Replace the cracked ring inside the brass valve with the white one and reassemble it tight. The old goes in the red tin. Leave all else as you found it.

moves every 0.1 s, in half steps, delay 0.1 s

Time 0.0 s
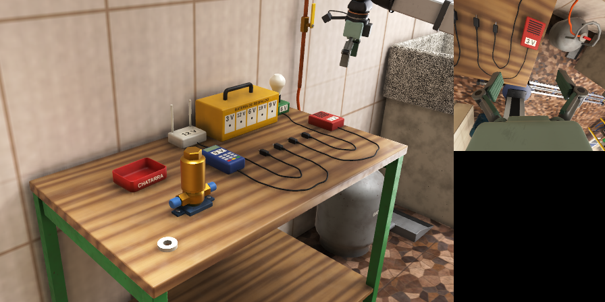C525 R598590618495599514545490589096e620539596

hold
R489492489499498503500
R473478470498494505500
R449470443498488510500
R428474419496482512500
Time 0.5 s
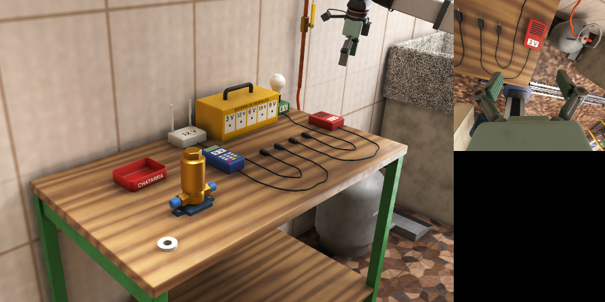C525 R593587613492599513542492590096e619537593

R412484402495480515500
R405494394493480516500
R403500391494480518500
R402504389494478518500
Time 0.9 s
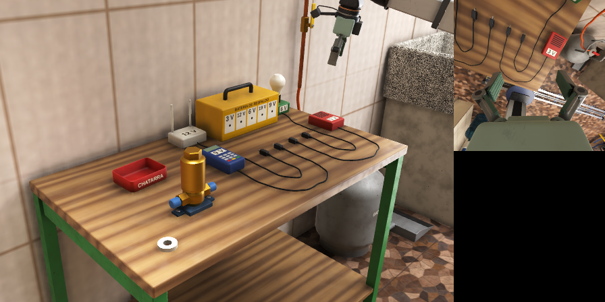C525 R578586596482598508532498595096e610536581

R402506389494478518500
R400506390497478519500
R400508390497480519500
R402510389497480519500
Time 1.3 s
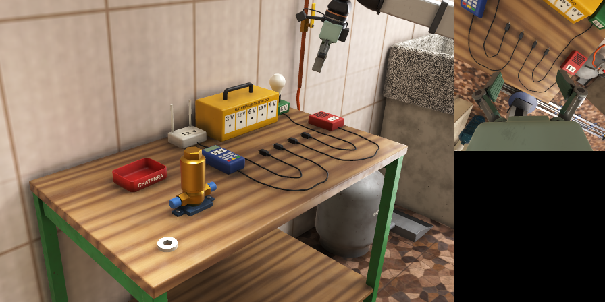C525 R564587580473596505521501598096e601537568

R402510389497480519500
R403512391497480519500
R401512391499480520500
R400512390499480520500
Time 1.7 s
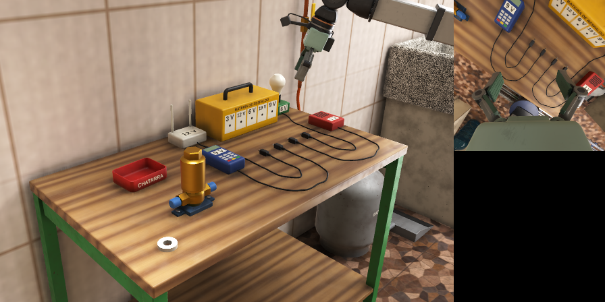C525 R546589560462592499509504600096e592541555

R400512390499480520500
R403512391499480520500
R403512391500480522500
R403512391500482522500
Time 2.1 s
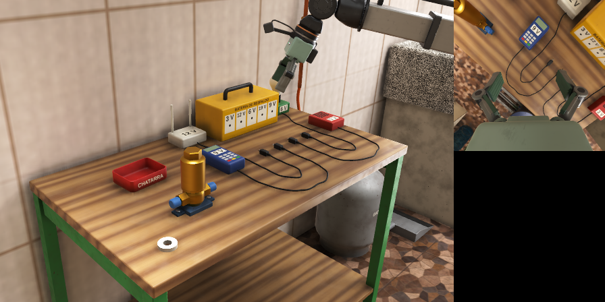C525 R530591542452588495497504600096e582544542

R402512389502482521500
R403512391502482521500
R402512389502482521500
R403510391502482521500
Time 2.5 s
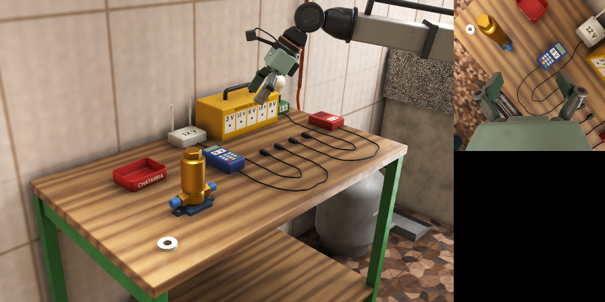C525 R516593527445583491488502599096e572549529

R402510389503482523500
R403510391505482522500
R403510391505484522500
R404508393505484522500
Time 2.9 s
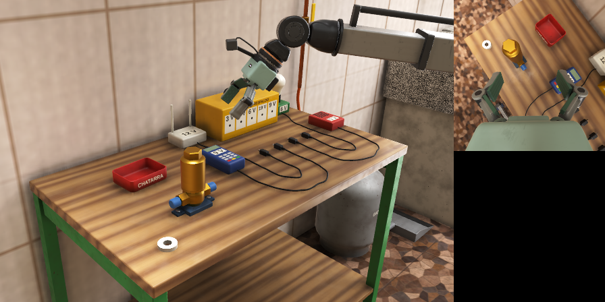C525 R498594507435575487477497597096e561553516

R412506402504486520500
R427506418502488516500
R450502443503492512500
R472500468
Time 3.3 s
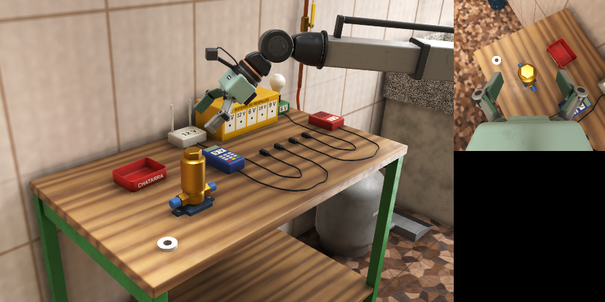C525 R487595495430570484472493596096e552557505

hold
hold
R500500500
hold
R500502500502498499460
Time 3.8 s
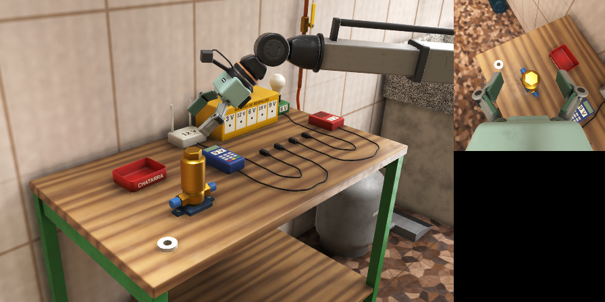C525 R486595493429569484471493596096e551558503

R500506500508492494500
R498512501516486487500
R496516502525478481500
R496520502529474475500
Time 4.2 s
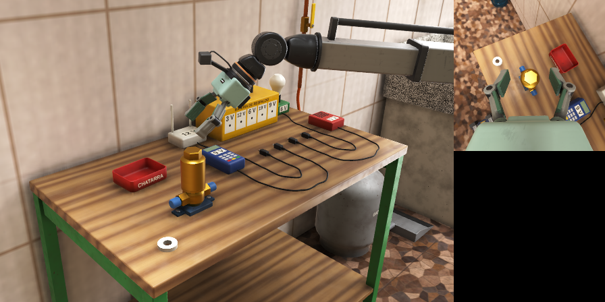C525 R485597493436575485463486592056e548557503

R497520503531470474500
R497522503530468473500
R497522503528468473500
R494522502527466471500
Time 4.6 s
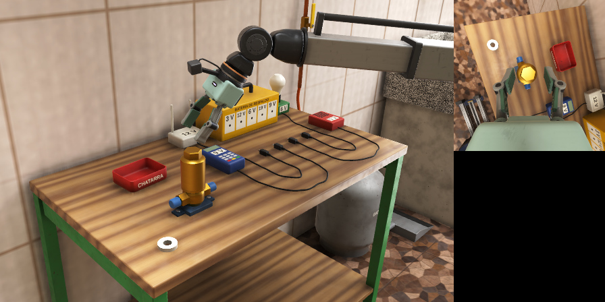C525 R485601494450586489445479581056e539554502

R494522502525466472500
R494522502523464471500
R497522503522464469500
R497522503520464470500
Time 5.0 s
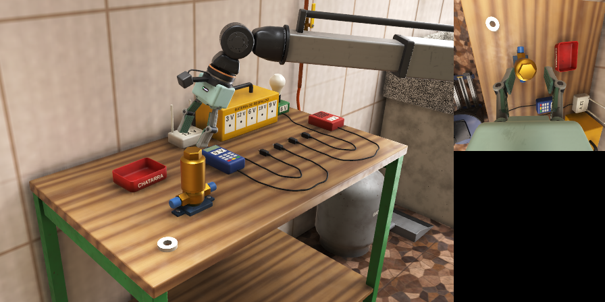C525 R484604494464593492429479567056e529553501

R496522502520462470500
R496522502517462469500
R498522501516462470500
R499520503513462469500
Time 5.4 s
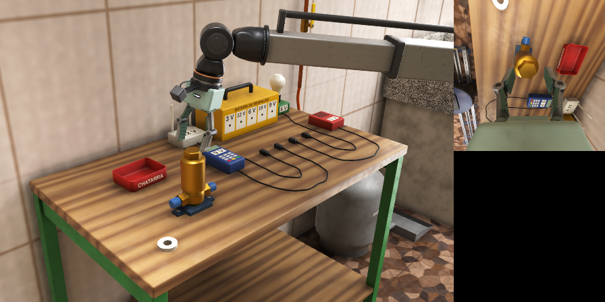C525 R484607495482598496414486548056e519553498

R501518502511464469500
R501520502508468473500
R501526502505476481500
R501530502504486488500
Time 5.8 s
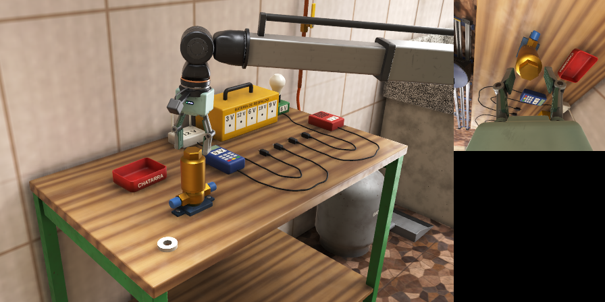C525 R484611495498600499405498531056e510555497

hold
R500514500
hold
R500502500500500500460
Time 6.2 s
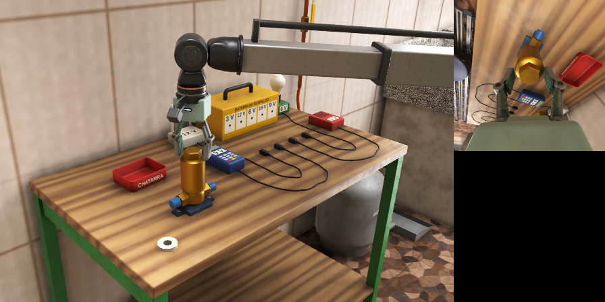C525 R484614495500600500404500528056e508558497

R500500500500500500460
R500500500500500500460
R500500500500500500460
R500504500500500500490
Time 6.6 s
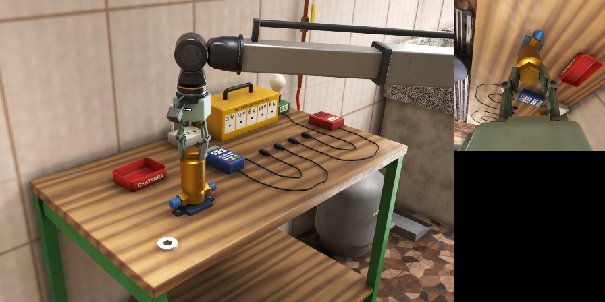C525 R484613495500600500404500528035e508558497

R500504500500500500490
R500504500500500500490
R500504500500500500490
hold
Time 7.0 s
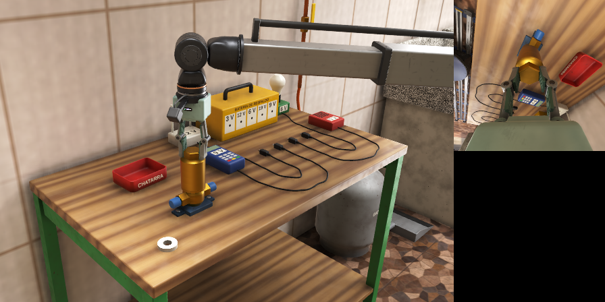C525 R484613495500600500404500528035e508558497

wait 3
R500504500500454500500
R500504500500408500500
R500504500500372500500
R500504500500358500500
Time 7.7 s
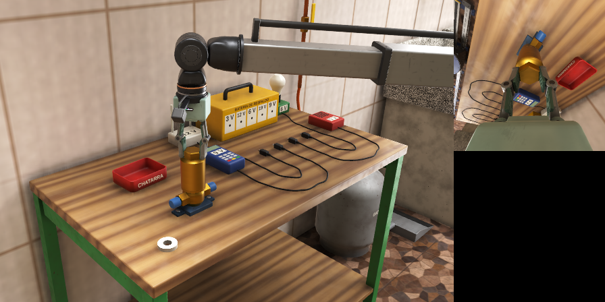C525 R484613495500600500400500492035e508558497

R500504500500354500500
R500504500500352500500
R500504500500352500500
R500504500500352500500
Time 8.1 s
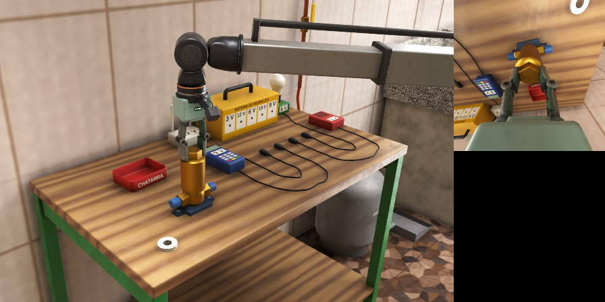C525 R484613495500600500430500429035e508558497

R500504500500354500500
R500504500500354500500
R500504500500354500500
R500504500500352500500
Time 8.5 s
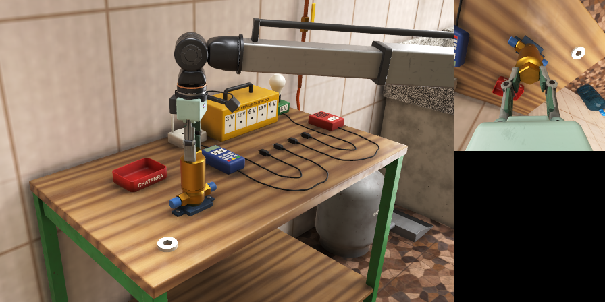C525 R484613495500600500513500401035e508558497

R500502500500352500500
R500502500500352500500
R500502500500354500500
R501502502500354500500
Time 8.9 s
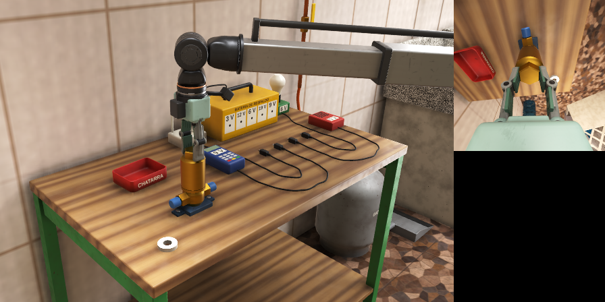C525 R484613495500600500575500434035e508557497

R501502502500354500500
R501502502500354500500
R500502500500354500500
R500502500500354500500
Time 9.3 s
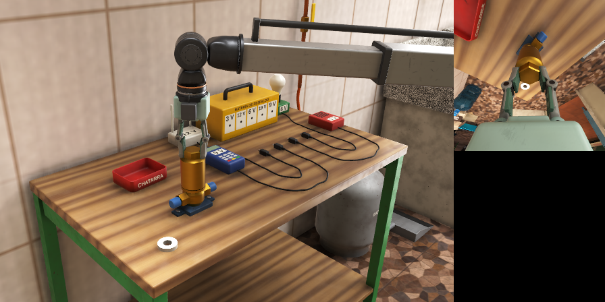C525 R484613495500600500600500509035e508557497

R500502500500354500500
R500502500500354500500
R500502500500354500500
R500502500500362500500
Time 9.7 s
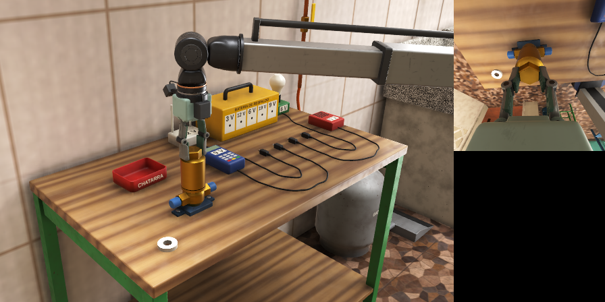C525 R484613495500600500562500579035e508557497

R500502500500400500500
R500502500500442500515
hold
hold
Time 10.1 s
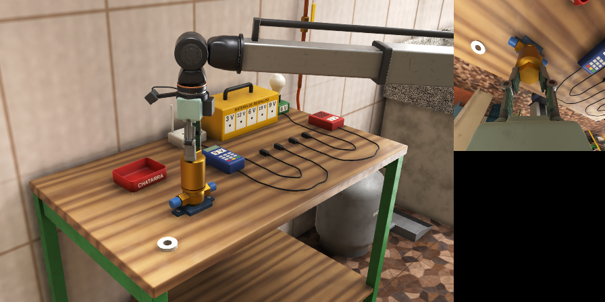C525 R484613495500600500513500599043e508557497

hold
R500500500500508500500
R498500501500546500500
R500500500500588500500
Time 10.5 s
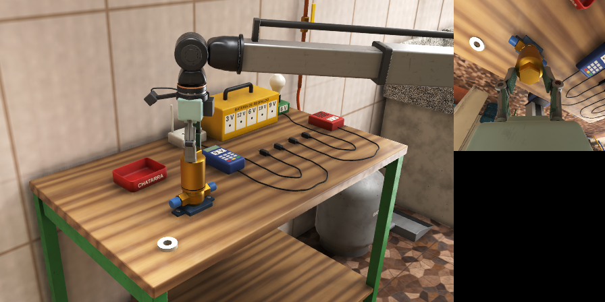C525 R484613495500600500514500599051e508557496

R500500500500622500500
R500500500500638500500
R500500500500642500500
R500500500500644500500
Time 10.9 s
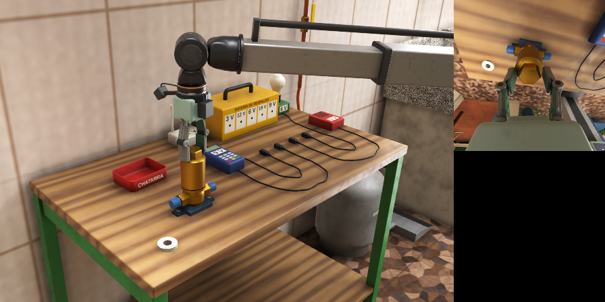C525 R484613495500600500571500570051e508557497

R500500500500644500500
R500500500500644500500
R500498500500644500500
R500498500500644500500
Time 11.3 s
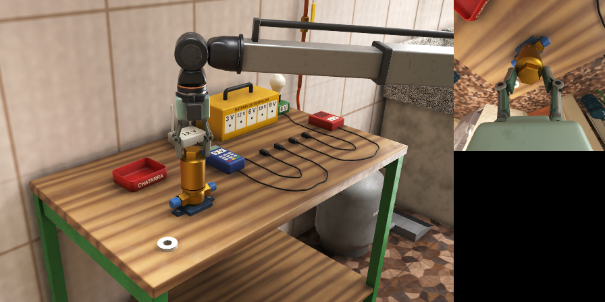C525 R484613495500600500599500488051e509557497

R500498500500644500500
R500500500500644500500
R500500500500644500500
R500500500500644500500
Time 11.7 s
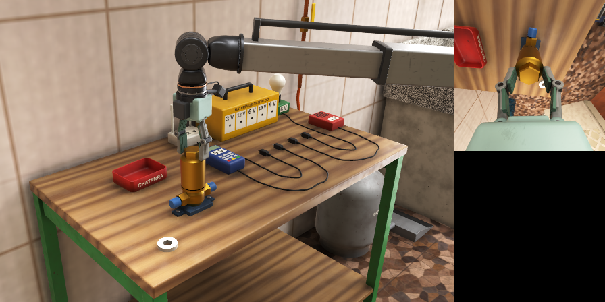C525 R484613495500600500568500427051e509557497

R500500500500646500500
R500500500500646500500
R500500500500644500500
R500500500500644500500
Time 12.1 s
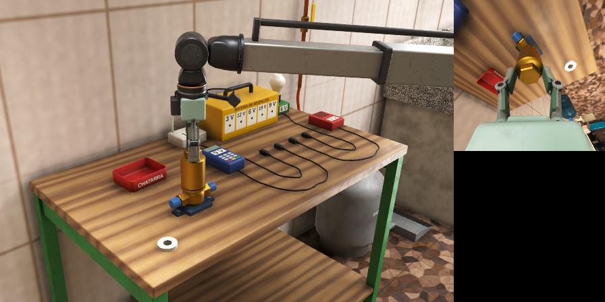C525 R484613495500600500494500400051e509557496

R500500500500644500500
R500500500500644500500
R500498500500644500500
R500498500500644500500
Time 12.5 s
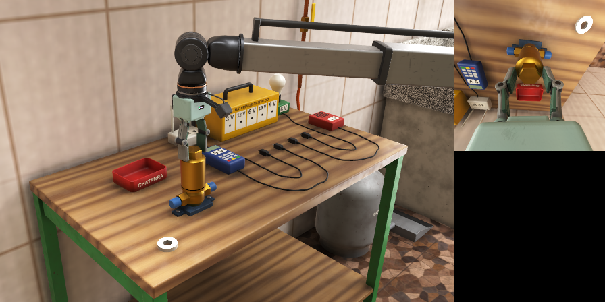C525 R484613495500600500424500435051e508557496

R500498500498644501500
R500500500498646501500
R500500500500646500500
R500500500500638500500
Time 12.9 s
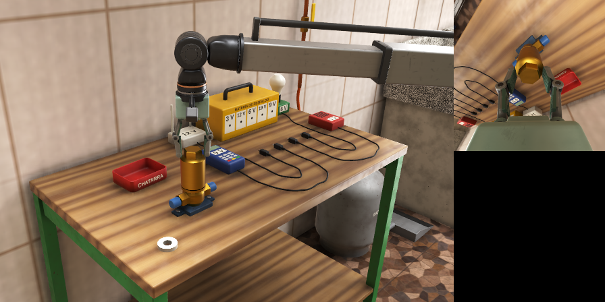C525 R484612495500600500401500510051e509557497

R500500500500600500500
hold
R500500500500522500500
hold
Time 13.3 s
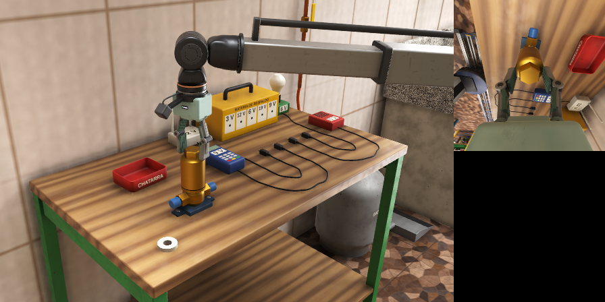C525 R484612495500600500420500560051e509557497

hold
hold
R500500500500500500460
R500500500500500500460
R500500500500500500460
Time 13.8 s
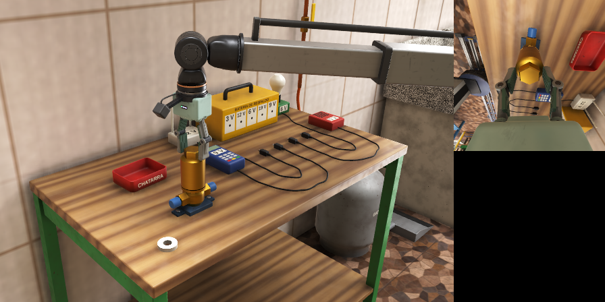C525 R484612495500600500420500560049e508557497

R500500500500500500460
R500500500500500500464
hold
R500500500500476500500
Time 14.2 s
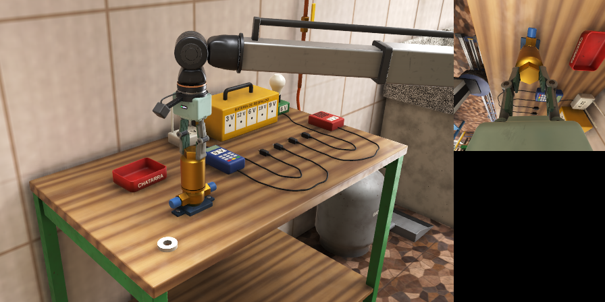C525 R484612495500600500420500560035e508557497

R500500500500432500500
R500500500500392500500
R500500500500368500500
R500500500500360500500
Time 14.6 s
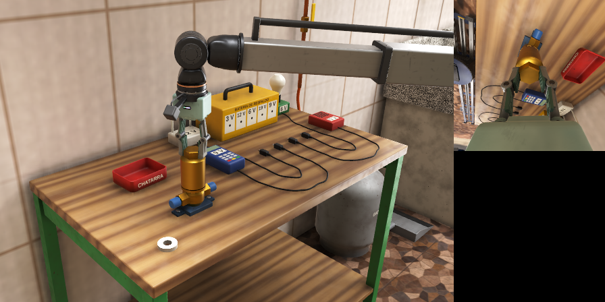C525 R484612495500600500401500517035e508557497

R500500500500358500500
R500500500500356500500
R500500500500356500500
R500500500500356500500
